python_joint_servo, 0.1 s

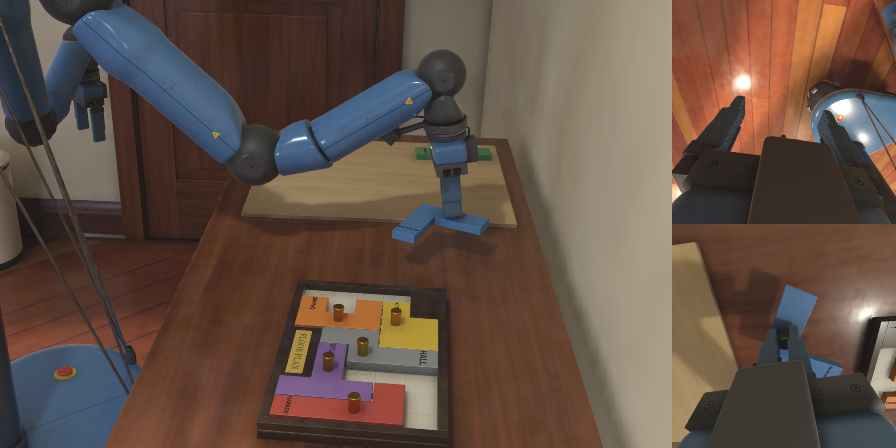R joints 36 39 83 1 -114 -1, 545 -557 832, 12 -8 -99, -58 -82 -1, 15. L joints 48 4 111 0 -115 -48, 325 486 693, 0 0 -100, 0 -100 0, 94. Torso joints 512. Base. Camera -372 -1491 1424, 53 73 -44, 81 -58 2
right.servo_j([0.636, 0.676, 1.456, 0.010, -1.986, -0.018])
right.gripper.move(0.015)
left.servo_j([0.836, 0.067, 1.938, 0.001, -2.005, -0.835])
left.gripper.move(0.094)
torso.move(0.512)
base.move(0.000, 0.000, 0.000)

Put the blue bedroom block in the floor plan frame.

right.servo_j([0.738, 0.669, 1.469, -0.002, -1.993, 0.040])
right.gripper.move(0.000)
